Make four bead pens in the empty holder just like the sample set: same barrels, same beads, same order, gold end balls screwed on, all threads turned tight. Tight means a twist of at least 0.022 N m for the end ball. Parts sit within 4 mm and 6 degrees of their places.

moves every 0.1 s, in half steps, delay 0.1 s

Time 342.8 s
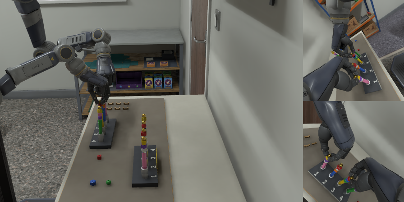C523 R440635563500600500597500525006t511536624i525556625m506556625r490542556l478542551e353607514 L441635591500600500475500597005t517465624i524443626m506446623r490457556l478458551e367605636

R496500499500438502500t501497500i500504500m500504500 L496498499500438500500t500503500i500496500m500496500
R498500498500420500500t501495500i500506500m500506500r500500501l500500501 L498498500502420500500t500505500i499493500m500493501r500501501l500500501
R501498496502412498500t502495500m500505500r500499504l500498504 L498500500502412500500t499504500m500493501r500501504l500502504
R501498496502412498500t503497500i499503500l500499503e570494452 L498500500502410498500t499502500i500497500m500493502l500501503
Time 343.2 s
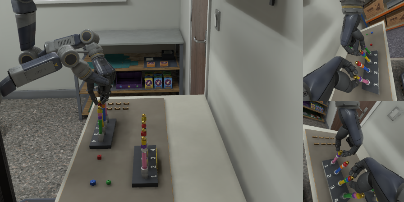C523 R440635563500600500568500573016t512531624i525562625m506562625r490542558l478541552e358607512 L440635591499600500428500569017t516470624i524437626m506439624r490458557l478459552e351607621

R500498498500412500500r500499507l501498505 L500498500502410498500t499500500m500497501r500501507l501502505
R498500498500412500500l500500503 L500498500500410498500r500500504l500500503e456488453
R498500500500410500500t501500500r500500504l500500503 L500500502500410500500r500500504l500500503
R498500500500410502500r500500502l500500502 L498498502502412500500r500500502l500500502e498496477
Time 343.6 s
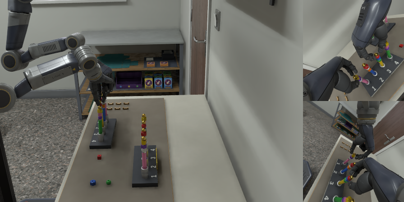C523 R440635563501600500508500600018t514530624i524563625m506563625r490541564l478540557e378602499 L440635590499600499400499508019t516470624i524436626m506436625r490459563l478460557e342605611

R498500502500410502500r500500502 L498500502502412498500r500500502
R498498500500418500500 L500500502502416498500e516492448
R498498500502450500500l501500501 L500496502500448498500r500501501l501500501
L500494500500482498500r500501501
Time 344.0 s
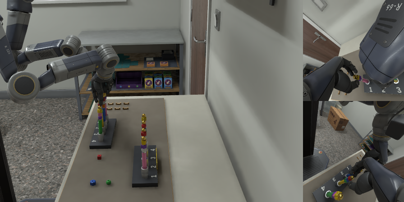C523 R440635563500600500453500589018t515530624i524563625m506563625r490540566l478540558e396594496 L441635591500600500411500454019t516470624i524436626m506436625r490459565l478460558e344603602

R498498502500498500500
R498498502l500499501 L496500501l500501501
Rt500504500i500496500m500496500 Lt499496500i500506499m500504500
R497500504t500505500i500495500m500495500 Lt499495500i500507499m500505500
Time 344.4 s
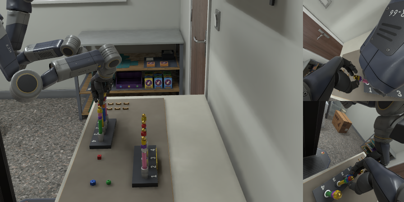C523 R440635563500600500453500588017t515531624i524562625m506562625r490541566l478539560e396594496 L440635590500600500412500453017t515469624i524437626m506437625r490460566l478461559e344603601

R497500506i500495500m500495500 Lt500495500
Rt500504500i500495500m500495500 Lt500495500i499505500m500505500
R498498502498504500500t500504500i500495500m500495500 L496498501500504500500t500495500i499504500m500505500
R498498498500514500500t500499500i500494500m500495500 L496500501500516500500t500500499i500503500m500505500
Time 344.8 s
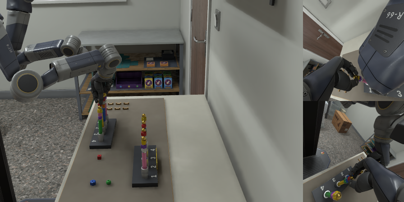C523 R440635563500600500454500589007t515535625i524557626m506557626r490541566l478539560e396594497 L440635590500600500411500454007t515465625i524444626m506442626r490460566l478461560e344603602

R499500496500530500500t501503499i500498499m500499499 L498502502500530500500t501494498i499501499m500501499
R498500498500550500500t501510497i499497498m500497498r500500498l501501498 L498500502500550500500t501488496i499503498m500503497r500499498l501499498
R498500500500568500500t502517495i499497498m500496497r500500497 L498500502500568500500t501483495i498505498m500504497r500500497
R498500502500576500500t502516495i498495498m500494497l501501497 L498498500500576500500t500485495i499507497l501499497
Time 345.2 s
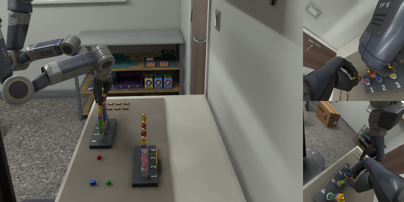C523 R440635563500600500488500599005t514536624i524555625m506556626r490541565l479539558e384600497 L441635591500600501401500489006t517463624i524443625m506443625r490459564l479460558e342605611

R498498502498576500500i498493498m500492496r500500497l501500497 L498498500500576500500t498487495m500506497r500500497
R498498500498576500500r500500497 L500498500498576500500i498510496r500500497l500500498
R498500500500578498500t506514496l500500498 L500498500498578500500t495490496i498509497m500504498l500500498
R498500502500578498500t506514495m499491496r500500497l500500498 L498498500500578500500t496492498i498508498m500501500r500500497l500500498
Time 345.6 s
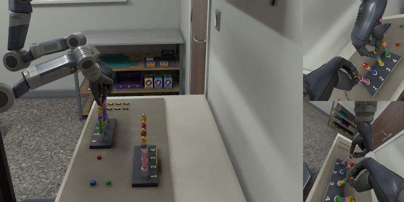C523 R440635563500600501546500589004t512536624i523554625m507557626r490540561l479540555e365606506 L441635591500600500411500545003t517463624i524442625m506446623r490460561l479460556e346606616

R498498502498576500500 L498498500500578500500t496492497m500499501l500499498
R498500502498576500500t507515495i499495498r500501497l500501498 L498500500498578500500t496490497r500499497l500499498
R498500502498576500500 L498500500498578500500t496488496i498508497m501500500l500499498
R498500502498576500500 L496500499500578500500t496487495i498509496m500501499r500499498l500499498e575490575
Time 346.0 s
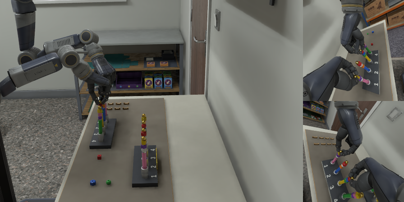C523 R440635563500600500587500549004t513537624i524553625m506557626r490541558l478540553e353607514 L441635591501600500451500587004t517463624i524443626m506446624r490459558l478459553e359607628

R498500500500572500500t506514495m499490495r500501498l500501498 L496500499500572502500r500499498l500499498
R498498500500546498500 L498500500500544502500
Lt499488495i498507497m500503499r500499499
Rt508514495r500501499
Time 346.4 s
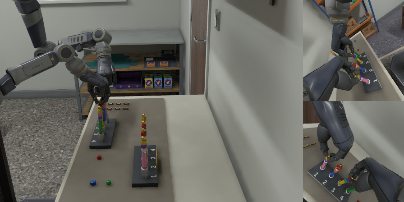C523 R440635563500600500599500516004t513537624i524553625m506557626r490542557l478541551e354607513 L441635591500600500484500599003t517462624i524443625m505445623r490458556l478458551e370604637

hold
hold
hold
hold
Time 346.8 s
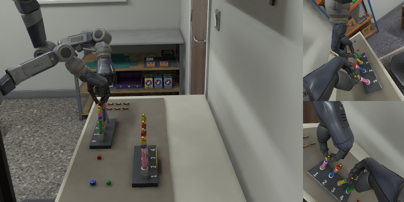C523 R440635563500600500599500516004t514537624i524553625m506557626r490543556l478541551e354607513 L441635591500600500484500599002t518461623i524442625m505446623r490458556l478458551e369604637

hold
hold
hold
L498500502500512500500
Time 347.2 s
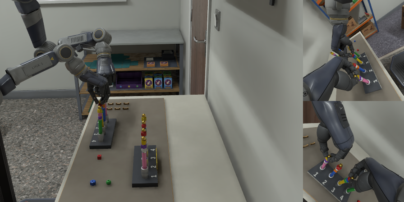C523 R440635563500600500599500517004t514537624i524553625m506557626r490543556l478541551e354607513 L441635591500600500483500599002t518461623i524442625m505446623r490458556l478458551e369604637

L498500502500526500500
L498498502500530500500
L498498502500526500500
L498500502500516500500
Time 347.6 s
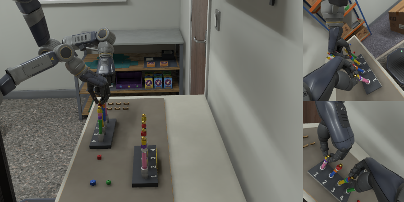C523 R440635563500600500599500517004t514537624i524554625m506557626r490543556l478541551e354607513 L441635591500600500503500600002t519461623i524441625m505447623r490458556l478458551e375602641

hold
hold
Rt505511496i499496498m500492496 Lt498491497i498508498m501500500r499499500
Rt502504499i499499500m500497499 Lt499497499i499503499m501500500r500499500
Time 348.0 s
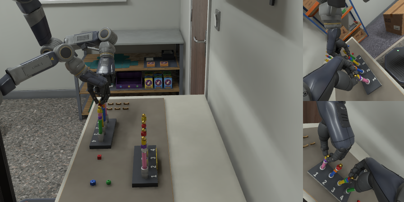C523 R440635563500600500599500516004t515537624i524554625m506557626r490543556l478541551e354607513 L441635591500600500506500600002t519461623i524441626m505448623r490458556l478458551e376602641

Rt500499500i500501500m500501500 Lt500501500i500499500m500499500r500501500
Rt500498500i500502500m500502500 Lt500502500i500498500m500498500r500501500
Rt500497500i500503500m500503500 Lt500503500i500497500m500496500
Rt500496500i500504500m500504500 Lt500504500i500496500m500495501
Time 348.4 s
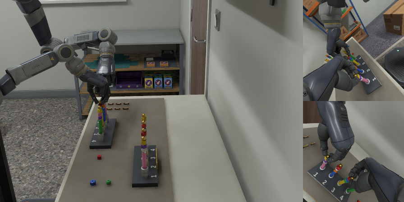C523 R440635563500600500599500516009t514534624i524556625m506559626r490543556l478541551e354607513 L441635591500600500505500600006t519463623i524438626m506447622r490458556l478458551e376602641

Rt500492500i500510500m500509499r500499504l501498502 Lt498507500i500494499m500488502r500502502l500500502
Rt501494500m500506499l501498505 L496498499t497507501i499495500m500486503r500501506l501502505
Rr500497505l500499504 Lt497506501i499498500m500491502r500501505l500502503
Rm501501500r500499505l500499503 Lm501497501l501502505
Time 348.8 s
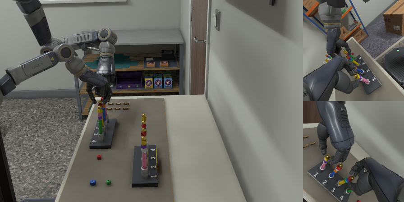C523 R440635563500600500599500516024t515527624i524565625m506566625r490541560l479539555e354607513 L440635591500600500505500600023t516471624i524432626m506433625r490460561l478460555e376602641

Rr500499505l500500502 Lr500500502l500500503
Lt499501500i500501500r500500502
Rl500500502 Lr500500502l500500502
Rr500500501 Lr500500502
Rl500500502 Lr500500502
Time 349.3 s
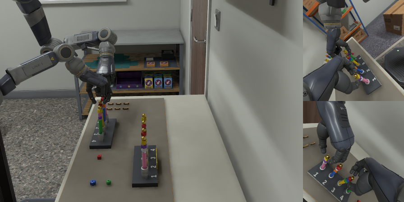C523 R440635563500600500599500516025t515527624i524566625m507567625r490540565l478539558e354607513 L440635591500600500505500600024t515472624i523434626m507433625r490460564l478460558e376602641

Lr500500502
Ll501501501
Rl501500501 Lr500500501
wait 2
R498500500500498500500 L498498500500498500500
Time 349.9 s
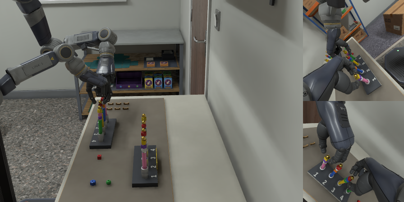C523 R440635563500600500599500516025t515527624i524566625m507567625r490540566l479539559e354607513 L440635591500600500505500600024t515472624i523434626m507433625r490460566l479461560e376602641

R498500500500492500500 L498498500500492500500
R498498498500478500500 L498500500500478500500
R498498498500462500500 L498500500500462500500
R496498499500448500500 L498498498500438500500
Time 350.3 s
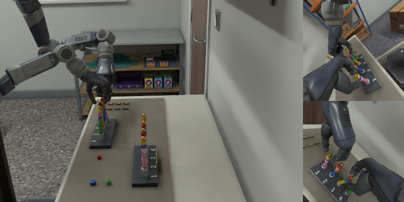C523 R440635563500600500595500533025t515527624i524566625m507567625r490540566l479539559e353607514 L441635592500600500489500599024t515472624i523434626m507433625r490460566l479461560e371604638

R498498500500440500500 L498498498500418500500
R498498498500436500500 L498498498500408498500
R498500498500438500500 L498498500502410498500
R498500498502460500500 L498498500502442500500
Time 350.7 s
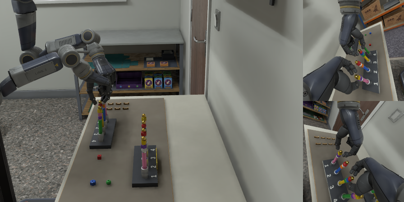C523 R440635563500600499570501572025t515527624i524566625m507567625r490540566l479539559e358607512 L440635591500600500430500572024t515472624i524434626m507433625r490460566l479461560e352607622

R498498500502486500500 L498498500500480498500
R498500502500498500500
R498500502 L500500502500500500500
hold
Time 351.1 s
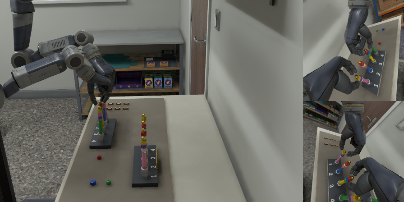C523 R440635563500600500565500576025t515527624i524566625m507567625r490540566l479539559e359607511 L441635591500600500424500565024t515472624i524434626m507433625r490460566l479461560e350607619

hold
L493500495t500497500i500504500m500503500
L491500492t500495500i500506500m500505500
L493498495i500506500
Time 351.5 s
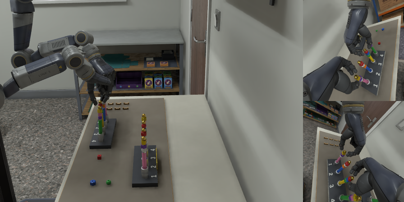C523 R440635563500600500565500576025t515527624i524566625m507567625r490540566l479539559e359607511 L440635591500600500424500565019t515470624i524437626m507436625r490460566l479461560e349607619

Lt500496500i500506500m500505500
L498500500500502500500t500496500i500506500m500505500
L498500500500504500500t500496500i500506500m500505500
L502500502500514500500t500496500i500507500m500505500
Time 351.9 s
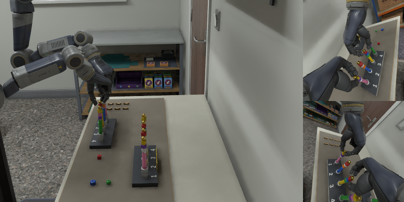C523 R440635563500600500565500576025t515527624i524566625m507567625r490540566l479539559e359607511 L440635590500600500425500566008t515466625i524444626m507442625r490460566l479461560e349607619

L506500503500528500500t500499500m500501500
L504500503500540500500t500494498i499503498m499502499l500500499
L500500502500548500500t501488496i498504497m499504497r500500497l500500498
L498500502500552500500t501484495i498506497m499506497l501500497
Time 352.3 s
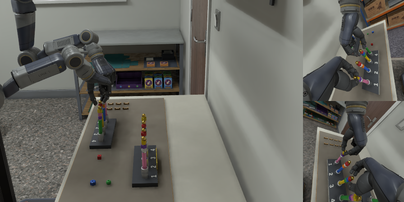C523 R440635563500600500565500576025t515527624i524566625m507567625r490540566l479539559e359607511 L441635591500600500447500585006t516465624i524445626m506443625r490460565l479461559e358607627

L498498500500554500500t501486495i498507497r500500497e556490557
L498498500500554500500t500486495i498509497m500507497r500500497l501499497
L498498502500550500500t498487495r500500497
L498498500498530500500r500500497l500500498
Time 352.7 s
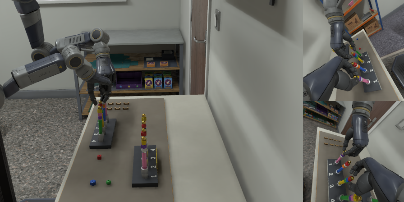C523 R440635563500600500565500576025t515527624i524566625m507567625r490540566l479539559e359607511 L441635591500600501484499599004t519463624i524444626m505444625r490460561l479461555e369604638

Lt496488496i498510496r500500497l500500498
hold
Lt495488495r500499497l500499498
hold
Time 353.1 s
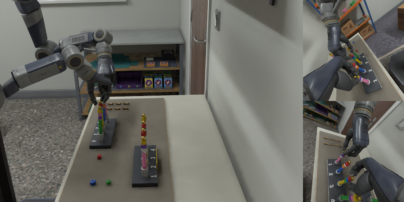C523 R440635563500600500565500576025t515527624i524566625m507567625r490540566l479539559e358607511 L441635591501600500488500599004t518463624i524445626m505444625r491460558l479460553e370604638

Lt495489496i498508497m500505498
Lt498495499i499503499m500502499r500500501
L498498500502502500500t501500500i500499500m500499500r500501501l500501501
Lt500502500i500498500m500498500
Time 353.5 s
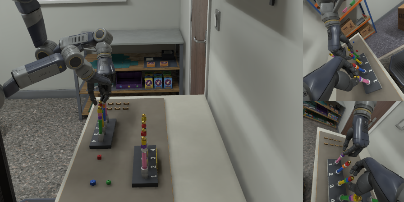C523 R440635563500600500565500576025t515527624i524566625m507567625r490540566l479539559e359607511 L441635591500600500488500599005t518464624i524444626m505444625r491460558l479460553e371604638

Lt500503500i500497500m500497500
L498500500t500504500i500496500m500496500
Lt498508500i500488500m500492500r500500502l500500502
Lt498506500i500491499m501493500r500500503
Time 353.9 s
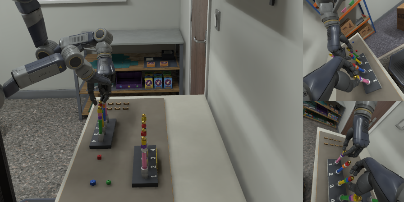C523 R440635563500600500565500576025t515527624i524566625m507567625r490540566l479539559e359607511 L441635591500600501489499599015t518469624i524439626m505439625r491460559l479461554e371604639

Lt497504500r500501504l500499504
Li500499500r500500502l500500503
Lr500500502l500500503
Lt499500500r500500502
